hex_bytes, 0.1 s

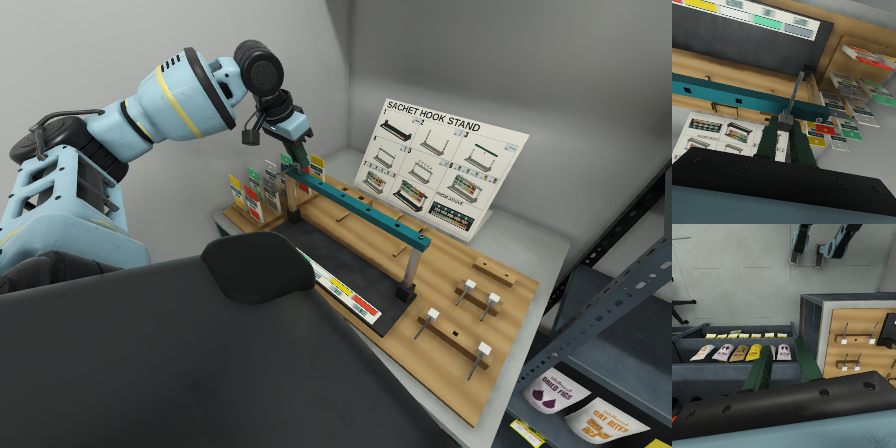R 349 241 -14, 0 100 0, -86 0 52, 32. L -82 296 555, 23 94 24, -72 -1 69, 17. Base. Head 51 41. Camera 1389, 0 66 75, 100 0 0

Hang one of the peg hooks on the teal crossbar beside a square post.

800800800800800800B4A808803813800800800FFF800800800800800
